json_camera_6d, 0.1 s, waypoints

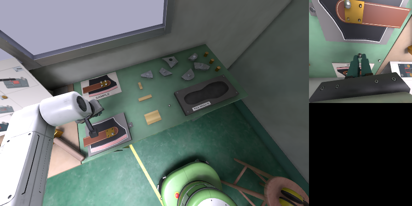R -274 46 491, -20 14 97, -79 56 -24, 11. Base. Head -22 67. Camera 552, 0 -39 -92
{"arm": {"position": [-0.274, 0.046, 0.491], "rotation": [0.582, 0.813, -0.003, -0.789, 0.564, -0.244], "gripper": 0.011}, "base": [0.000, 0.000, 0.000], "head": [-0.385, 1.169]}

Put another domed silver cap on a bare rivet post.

{"arm": {"position": [-0.246, 0.103, 0.467], "rotation": [0.729, 0.683, 0.045, -0.644, 0.706, -0.296], "gripper": 0.000}, "base": [0.000, 0.000, -0.001], "head": [-0.384, 1.168]}
